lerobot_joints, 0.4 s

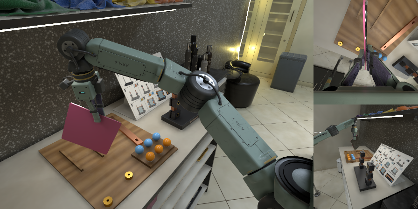R joints 23 118 -85 57 -73 114 7, 807 65 253, -2 -13 -99, 51 -86 10, 3. Torso joints 616. Base. Camera 320 401 625, 51 -70 -50, -81 -59 1
{"j1.pos": 23.0, "j2.pos": 118.3, "j3.pos": -85.0, "j4.pos": 57.2, "j5.pos": -73.2, "j6.pos": 114.1, "j7.pos": 6.7, "grip.pos": 3, "t1.pos": 616.4, "forward.pos": 0.0, "left.pos": 0.0, "turn_left.pos": 0.0}

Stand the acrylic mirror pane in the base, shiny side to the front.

{"j1.pos": 30.0, "j2.pos": 119.0, "j3.pos": -80.3, "j4.pos": 62.8, "j5.pos": -65.7, "j6.pos": 112.1, "j7.pos": 27.2, "grip.pos": 0, "t1.pos": 616.5, "forward.pos": 0.2, "left.pos": 0.1, "turn_left.pos": 0.0}
